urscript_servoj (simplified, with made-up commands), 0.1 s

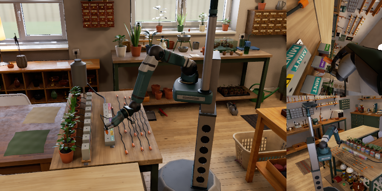R joints -51 58 101 -52 -60, 514 518 116, 83 20 -52, -9 97 22, 0, tips 18 37 106, 19 52 108, 6 45 63. Torso joints 715. Base. Camera -10 1789 909, 20 -90 -39, -98 -22 1
servoj([-0.8828, 1.0087, 1.7541, -0.9061, -1.0409])
rq_move(255)
set_thumb([0.018, 0.037, 0.106])
set_index([0.019, 0.052, 0.108])
set_middle([0.006, 0.045, 0.063])
set_torso([0.715])
set_base([0.000, 0.000, 0.0000])

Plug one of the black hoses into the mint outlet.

servoj([-0.8796, 1.0447, 1.7688, -0.9999, -1.1897])
set_thumb([0.020, 0.053, 0.096])
set_index([0.022, 0.036, 0.097])
set_base([0.000, 0.000, 0.0002])
